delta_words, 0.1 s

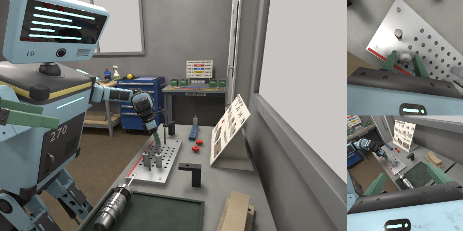R -269 118 367, 63 43 64, 71 -1 -70, 110. L -95 444 932, 30 95 6, 20 0 -98, 45. Base. Camera 508, -1 32 95, 100 2 0

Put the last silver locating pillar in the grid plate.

R right 0 L left 5 up 27 tipaway 0
